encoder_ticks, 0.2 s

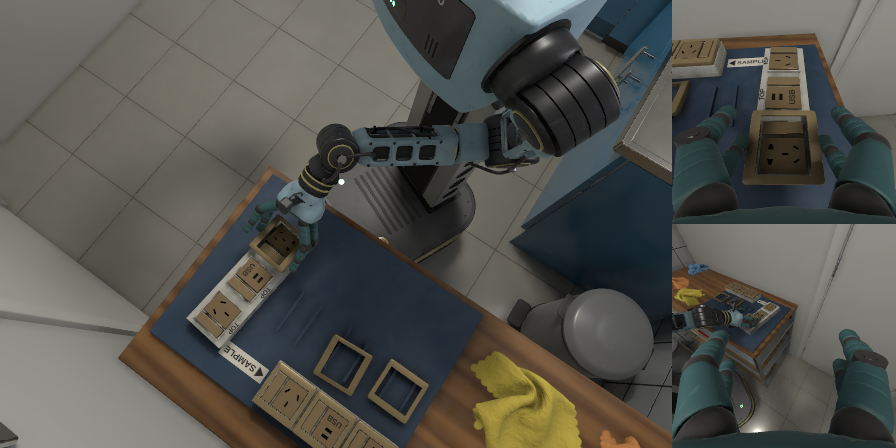R joints -11 43 53 133 -71 93 -121, 359 -300 409, 52 70 -49, 82 -57 5, 112, tips 19 -66 131, 19 66 131, -19 66 131, -19 -66 131. L joints -21 -7 -31 113 -56 -61 142, 436 107 84, 75 26 -60, 32 -95 -1, 98, tips 19 57 131, 19 -57 131, -19 -48 133, -19 48 133. Torso joints 737. Base. Camera 463 343 987, -15 -23 -96, -86 51 2
1928,2532,2654,3565,1238,3110,673,112,19,-66,131,19,66,131,-19,66,131,-19,-66,131,1811,1966,1697,3331,1410,1355,3661,98,19,57,131,19,-57,131,-19,-48,133,-19,48,133,737,0,0,2048

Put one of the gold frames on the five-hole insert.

1928,2532,2654,3565,1238,3110,673,112,19,-66,131,19,66,131,-19,66,131,-19,-66,131,1810,1969,1700,3323,1409,1363,3670,98,19,57,131,19,-58,131,-19,-34,133,-19,34,133,737,0,0,2048
